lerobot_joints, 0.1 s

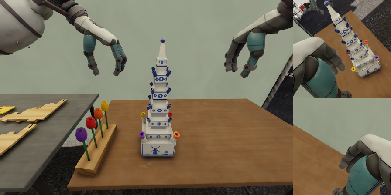R joints 143 57 -74 109 83 -88 43, 727 -232 1144, 1 0 -100, 98 17 1, 49, tips 21 23 153, 29 93 154, 6 93 154. L joints 140 59 -71 102 120 -86 -25, 656 234 1136, -1 3 -100, -24 97 3, 52, tips 21 -22 153, 30 -94 154, 6 -95 154. Torso joints 268. Head 10 28. Camera 271 16 1245, 87 15 -47, 17 -98 0
{"right_j1.pos": 143.4, "right_j2.pos": 56.7, "right_j3.pos": -73.8, "right_j4.pos": 109.1, "right_j5.pos": 83.1, "right_j6.pos": -88.1, "right_j7.pos": 42.6, "right_grip.pos": 42, "right_thumb_x.pos": 21.2, "right_thumb_y.pos": 23.3, "right_thumb_z.pos": 152.9, "right_index_x.pos": 29.5, "right_index_y.pos": 93.2, "right_index_z.pos": 154.4, "right_middle_x.pos": 5.8, "right_middle_y.pos": 93.0, "right_middle_z.pos": 154.3, "left_j1.pos": 139.6, "left_j2.pos": 59.4, "left_j3.pos": -70.8, "left_j4.pos": 102.1, "left_j5.pos": 120.5, "left_j6.pos": -86.2, "left_j7.pos": -25.1, "left_grip.pos": 44, "left_thumb_x.pos": 20.8, "left_thumb_y.pos": -22.0, "left_thumb_z.pos": 153.3, "left_index_x.pos": 29.7, "left_index_y.pos": -94.0, "left_index_z.pos": 154.5, "left_middle_x.pos": 5.7, "left_middle_y.pos": -94.6, "left_middle_z.pos": 154.5, "t1.pos": 268.2, "pan.pos": 10.0, "tilt.pos": 28.1}

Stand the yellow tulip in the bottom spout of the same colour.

{"right_j1.pos": 143.4, "right_j2.pos": 56.7, "right_j3.pos": -73.8, "right_j4.pos": 109.1, "right_j5.pos": 83.1, "right_j6.pos": -88.1, "right_j7.pos": 42.6, "right_grip.pos": 42, "right_thumb_x.pos": 21.4, "right_thumb_y.pos": 22.9, "right_thumb_z.pos": 152.7, "right_index_x.pos": 29.4, "right_index_y.pos": 93.3, "right_index_z.pos": 154.4, "right_middle_x.pos": 5.8, "right_middle_y.pos": 92.8, "right_middle_z.pos": 154.3, "left_j1.pos": 136.5, "left_j2.pos": 62.9, "left_j3.pos": -72.7, "left_j4.pos": 104.1, "left_j5.pos": 118.8, "left_j6.pos": -84.1, "left_j7.pos": -28.4, "left_grip.pos": 44, "left_thumb_x.pos": 21.0, "left_thumb_y.pos": -21.4, "left_thumb_z.pos": 153.2, "left_index_x.pos": 29.7, "left_index_y.pos": -94.2, "left_index_z.pos": 154.5, "left_middle_x.pos": 5.7, "left_middle_y.pos": -94.6, "left_middle_z.pos": 154.3, "t1.pos": 268.2, "pan.pos": 10.0, "tilt.pos": 28.2}
